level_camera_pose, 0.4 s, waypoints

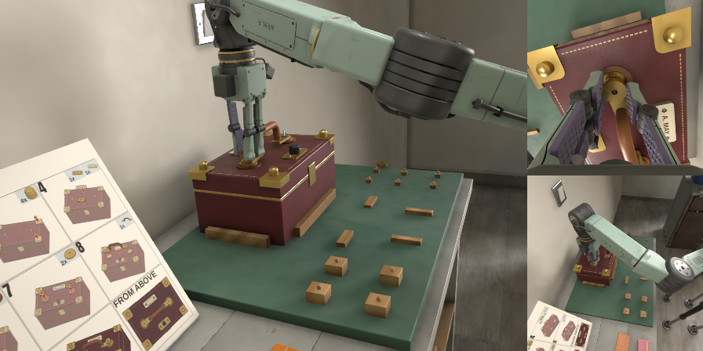R -53 243 839, 0 100 0, -75 0 66, 24. Camera 1223, -3 34 94, 100 8 0
R487561460500600500425500566024

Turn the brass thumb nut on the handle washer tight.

R487561460500600500494500600015
